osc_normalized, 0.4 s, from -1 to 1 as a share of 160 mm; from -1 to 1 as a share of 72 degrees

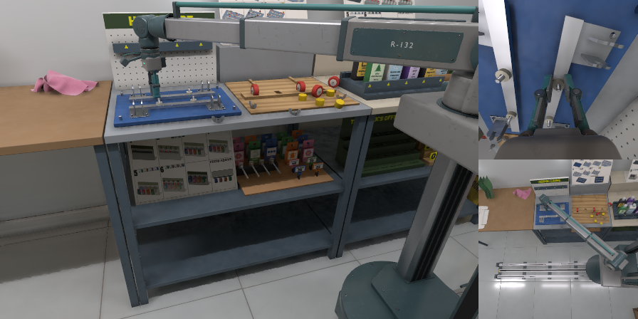R 751 -663 846, 0 0 -100, 28 -96 0, 20. Base. Camera 744 518 1202, -23 -84 -49, -97 25 1

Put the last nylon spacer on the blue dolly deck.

[0.000, 0.000, -0.004, 0.000, 0.000, 0.000, 0.26, 0.000, 0.000, 0.000]
